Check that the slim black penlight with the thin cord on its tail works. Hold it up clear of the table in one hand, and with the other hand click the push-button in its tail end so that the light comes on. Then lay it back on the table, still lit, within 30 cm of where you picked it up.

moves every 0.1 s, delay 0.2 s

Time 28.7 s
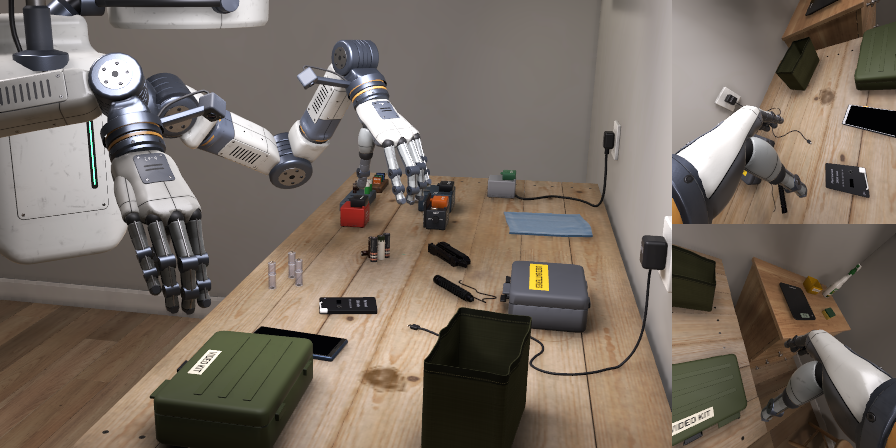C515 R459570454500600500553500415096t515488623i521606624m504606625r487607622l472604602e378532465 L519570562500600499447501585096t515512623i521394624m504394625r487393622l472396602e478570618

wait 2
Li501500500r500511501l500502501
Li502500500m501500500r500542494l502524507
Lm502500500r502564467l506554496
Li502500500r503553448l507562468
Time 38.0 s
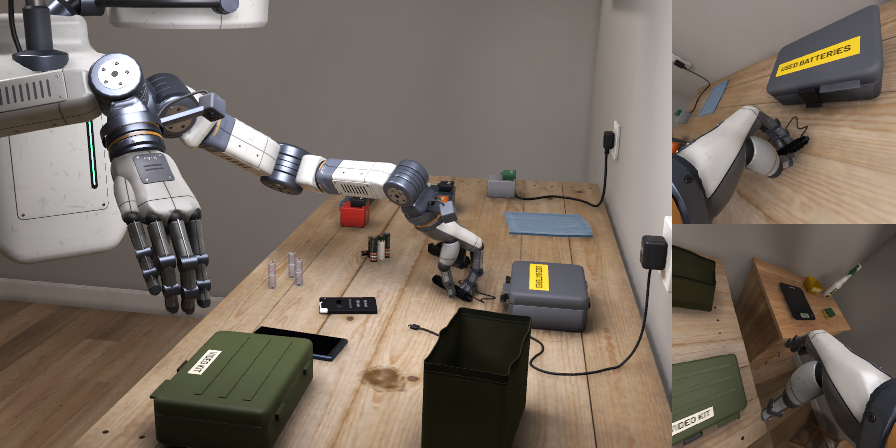C515 R459570454500600500553500415096t516488623i521606624m504606625r487607622l472604602e378532465 L555619583501600500410500457011t515469624i523443625m506442625r490459557l479459552e478574615

Rt522590454i505529477m500537480r496533479l490515487
Rt491570460m501525485r496525482l490516485
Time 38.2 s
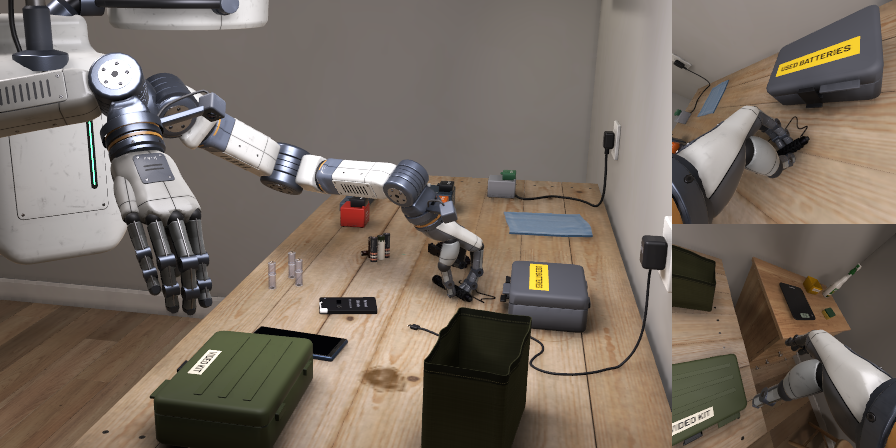C515 R459570454500600500553500415093t545506625i522614621m504614624r487610621l472605602e378532465 L555619583501600500410500457011t515469624i523443625m506442625r490459557l478458552e478574615

Ri501506493m501512491l493511488
Rt488513493i500500499m500504496r499500500l497503496
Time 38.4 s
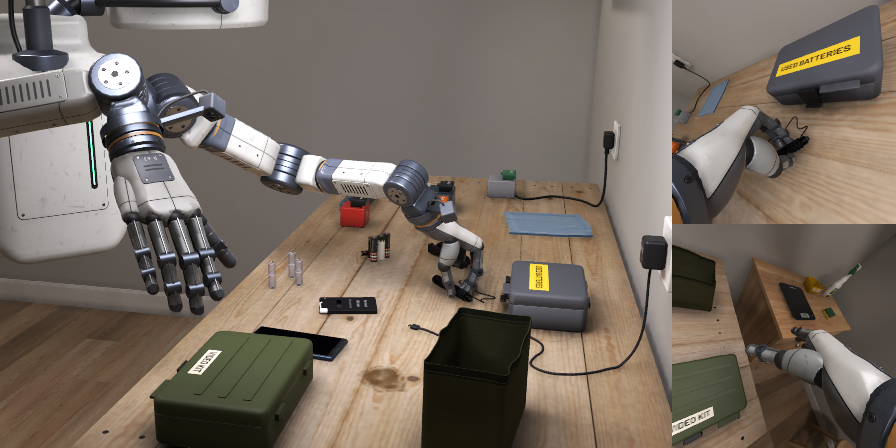C515 R459570454500600500553500415060t580562599i525637605m504638615r485627612l467611598e378532465 L555619583501600500410500457011t515468624i523443625m506442625r490458556l478458551e478574615

Rt492501503i501495506m500482512r500490509l499500500
Rt491492512i502487512m500426517r503453521l501484512
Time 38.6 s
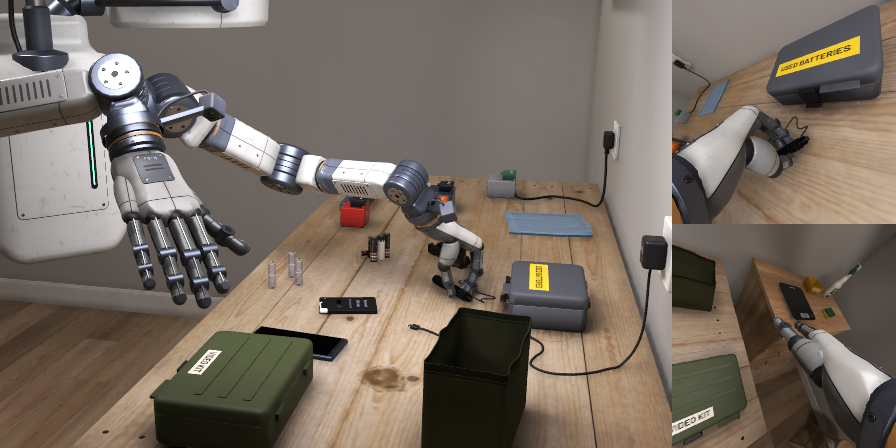C515 R459570454500600500553500415034t566597578i527642599m504649606r483642601l461621588e378532465 L555619583501600500410500457011t515468624i523443625m506442625r490458556l478458551e478574615

Rt484485516i503481514m501394483r506409499l510440514
Rt477483513i502476515m501414447r507408454l517418484
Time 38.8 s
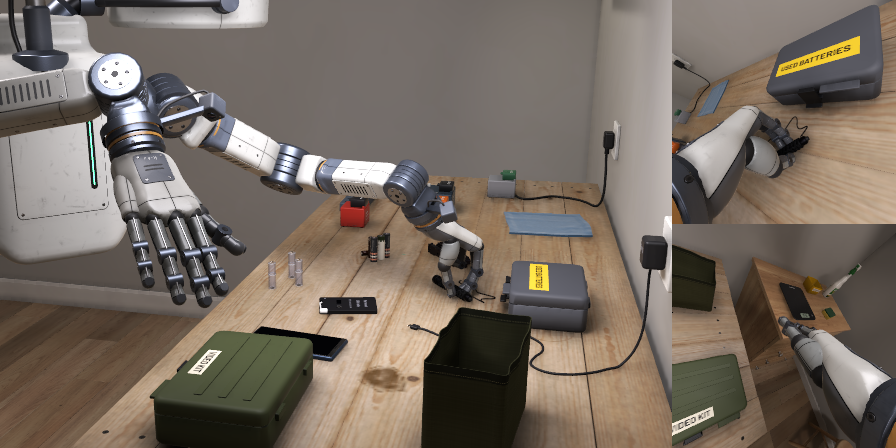C515 R459570454500600500553500415029t561600577i526639602m504647608r483639604l460620588e378532465 L555619583501600500410500457011t515468624i523443625m506442625r490458556l478458551e478574615

Rt480485509i501484509m501459445r505443438l515436456
Rt487493501i500489505l509474454
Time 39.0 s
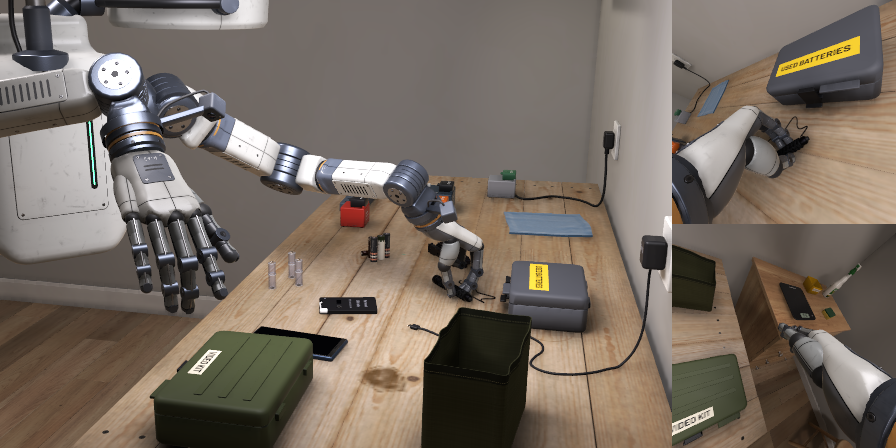C515 R459570454500600500553500415000t553593588i528629611m504580623r485594621l463601602e378532465 L555619583501600500410500457011t515468624i523443625m506442625r490458556l478458551e478574615

Rt496496499m500500493r500501485l504498478
Rt499498500m500501495r500501496l501500494
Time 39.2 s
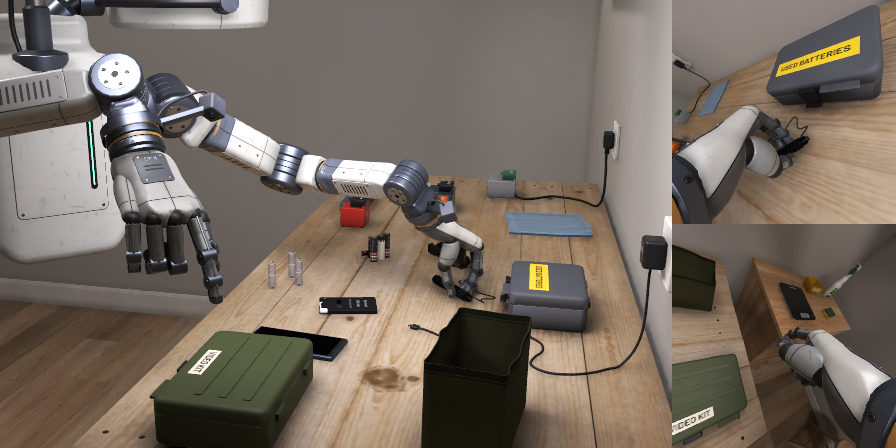C515 R459570454500600500553500415000t537583594i529615619m505540574r490537575l475539580e378532465 L555619583501600500410500457011t515468624i523443625m506442625r490458556l478458551e478574615

R501499502501499500500l501500496 L500500500
R503498505502498499500t500498501m500500497l500501498 L500496500
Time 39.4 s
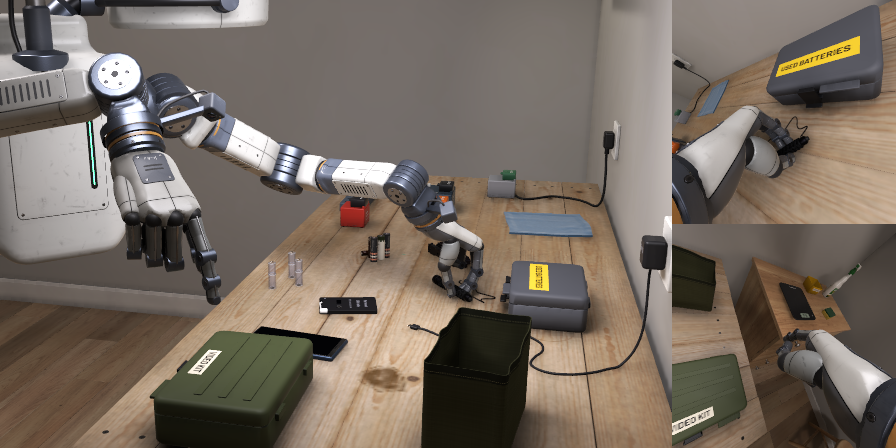C515 R459570454500600500553500415000t533580594i529611621m505539568r490537560l478537558e378532465 L555619583501600500410500457011t515468624i523443625m506442625r490458556l478458551e478574615

R505495511504497497500t500499500l500500498 L500487499
R508492518508495496500l500500499 L500475498
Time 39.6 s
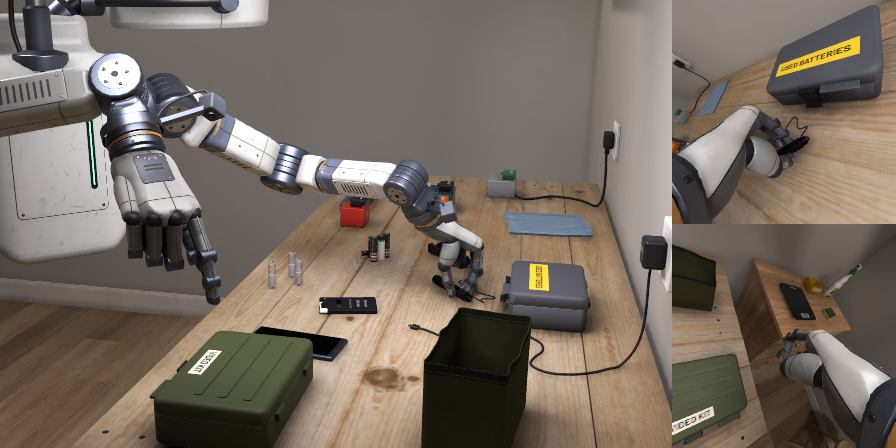C515 R459570454500600500553500415000t533579594i529610621m505540565r490538559l478537556e378532465 L555619583500600500410500457011t515468624i523443625m506442625r490458556l478458551e478574615

R511490524511493495500 L497465496499502501500
R514488530513491493500 L494458493497504502500
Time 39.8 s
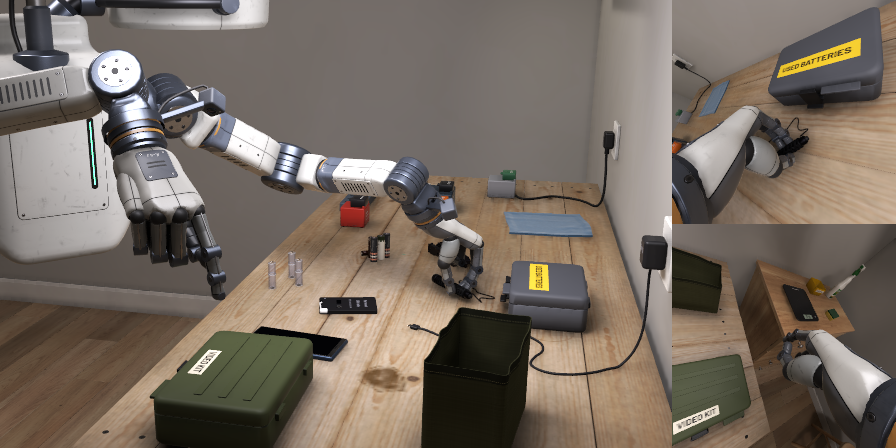C515 R460569456502600503555501417000t533578595i529610621m505540564r490538559l478537555e378532465 L554617583500600500410500457011t515469624i523443625m506442625r490458556l478458551e478573615

R515486533514490492500 L491453490496506502500
R515486533514490493500 L489452488495507503500
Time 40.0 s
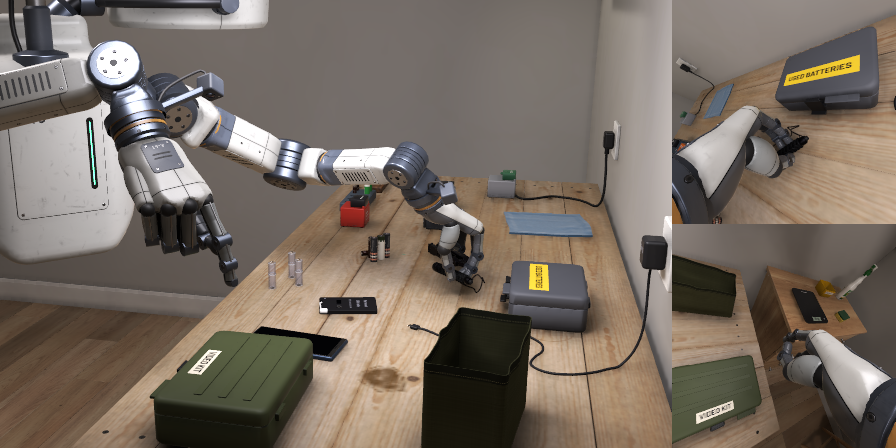C515 R462567462506599511559506420000t533578594i529610621m505540564r490538559l478537554e379533465 L554610582500600499409500458011t514468624i523443625m506442625r490458556l478458551e479572616

R516487533515490493500 L487453485494508504500e508487499
R516487532515490492500 L484456483493509504500e509487498
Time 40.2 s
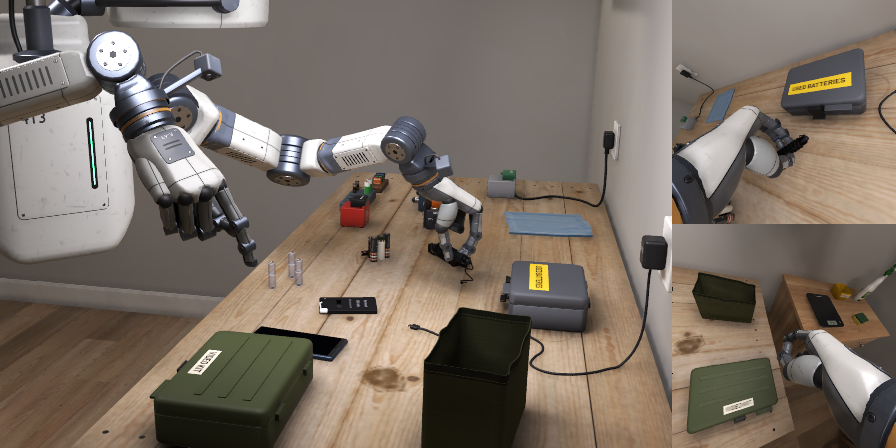C515 R466564469510597522566510425000t533578594i529610621m505540564r490538559l478537554e380533466 L552599580499600496407497462011t514468624i523443625m506442625r490458556l478458551e480570616

R516487532514490492500 L481460481493510504500e508490497
R515487532514490493500 L477468477492511504500e507493496
